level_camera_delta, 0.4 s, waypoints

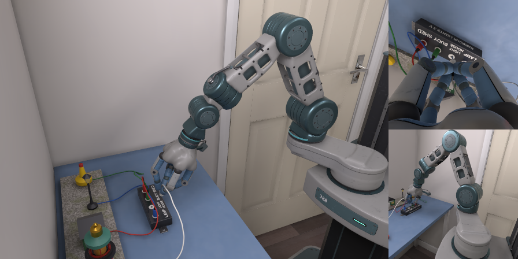R -80 597 728, -42 91 -8, 7 -5 -100, 4, tips 0 -11 156, 10 0 157, 0 13 158, -14 0 158. Camera 699, 1 48 87, 100 -1 0

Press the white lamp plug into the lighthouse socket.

R473508498476542484496t500506497i489500493m500487493r513500493
